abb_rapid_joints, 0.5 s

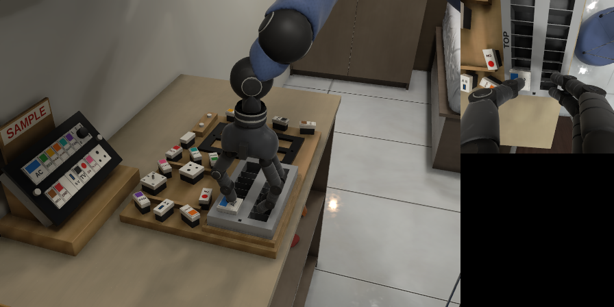R joints 134 4 -127 103 -48 35 16, 698 107 97, 2 0 -100, -99 13 -2, 48, tips 0 -36 178, 15 34 178, -15 34 178. Torso joints 465. Base. Camera 587 876 697, 16 -83 -54, -98 -18 -1
MoveAbsJ [134.2,3.7,-126.7,103.3,-48.5,34.9,15.7], vmax, fine, tool0;
g_MoveTo 47.7;
Set_thumb [0.0,-35.8,178.2];
Set_index [15.2,34.4,178.0];
Set_middle [-15.2,34.3,177.9];
Set_torso [465.5];
Set_base [0.0,0.0,0.0];

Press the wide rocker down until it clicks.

MoveAbsJ [133.7,3.8,-126.7,102.7,-48.5,35.8,15.1], vmax, fine, tool0;
g_MoveTo 55.2;
Set_thumb [0.0,-43.2,178.3];
Set_index [15.2,34.0,178.1];
Set_middle [-15.2,33.9,178.1];
Set_base [-0.1,0.2,0.0];
